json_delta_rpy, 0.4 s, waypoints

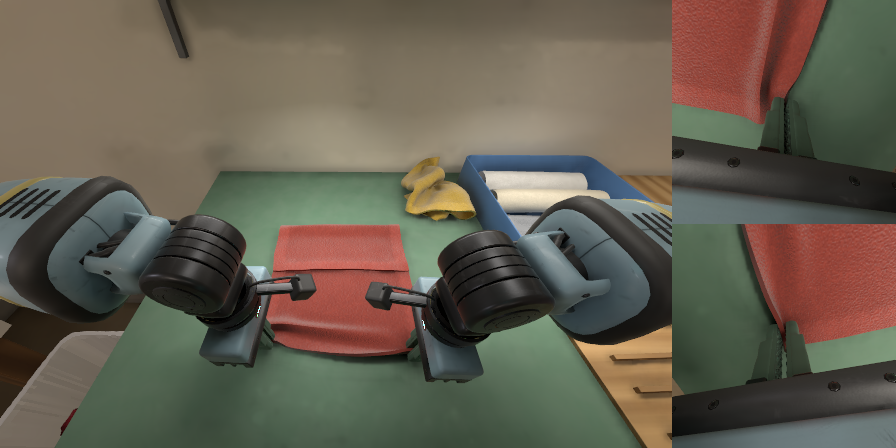R 358 -120 16, 5 8 -100, 100 -2 5, 7. L 372 109 19, 4 -9 -99, -100 7 -5, 3. Base. Head 0 45. Camera 223 0 419, 71 0 -71, 0 -100 0

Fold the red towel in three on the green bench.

{"right": {"position": {"x": 0.9, "y": -0.6, "z": 1.2}, "grip": 0.01}, "left": {"position": {"x": -0.4, "y": 1.1, "z": -3.4}, "rotation": {"roll": 0.0, "pitch": 0.1, "yaw": 0.0}}, "head": {"pan": 0.0, "tilt": -0.1}}
